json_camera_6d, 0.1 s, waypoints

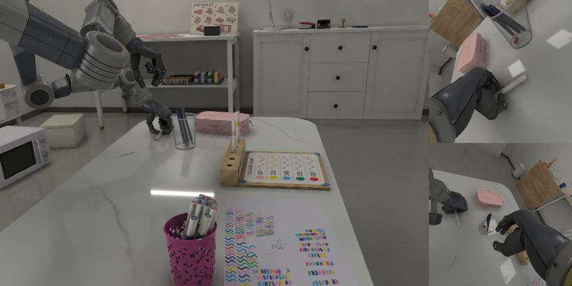R -198 -182 1099, 6 95 31, 84 -21 50, 23, tips 15 28 124, 24 66 125, 6 66 125, -10 40 66, -21 39 59. L -194 -26 1350, 3 95 32, -99 -2 13, 0, tips 18 -35 105, 19 -56 107, 7 -44 70, -10 -40 62, -21 -39 56. Base. Camera 404, -3 -94 -33
{"right": {"position": [-0.198, -0.182, 1.099], "rotation": [-0.538, -0.237, 0.809, 0.841, -0.214, 0.497], "gripper": 0.023, "thumb": [0.015, 0.028, 0.124], "index": [0.024, 0.066, 0.125], "middle": [0.006, 0.066, 0.125], "ring": [-0.010, 0.040, 0.066], "little": [-0.021, 0.039, 0.059]}, "left": {"position": [-0.194, -0.026, 1.350], "rotation": [-0.132, 0.325, -0.936, -0.991, -0.017, 0.134], "gripper": 0.000, "thumb": [0.018, -0.035, 0.105], "index": [0.019, -0.056, 0.107], "middle": [0.007, -0.044, 0.070], "ring": [-0.010, -0.040, 0.062], "little": [-0.021, -0.039, 0.056]}, "base": [0.000, 0.000, 0.000]}

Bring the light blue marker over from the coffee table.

{"right": {"position": [-0.198, -0.182, 1.099], "rotation": [-0.539, -0.248, 0.805, 0.841, -0.222, 0.494], "gripper": 0.023, "thumb": [0.015, 0.028, 0.124], "index": [0.024, 0.066, 0.125], "middle": [0.006, 0.065, 0.125], "ring": [-0.010, 0.041, 0.065], "little": [-0.021, 0.040, 0.059]}, "left": {"position": [-0.195, -0.026, 1.351], "rotation": [-0.132, 0.326, -0.936, -0.991, -0.018, 0.134], "gripper": 0.000, "thumb": [0.018, -0.040, 0.103], "index": [0.020, -0.050, 0.104], "middle": [0.007, -0.044, 0.067], "ring": [-0.010, -0.040, 0.059], "little": [-0.021, -0.039, 0.054]}, "base": [0.000, 0.000, 0.000]}
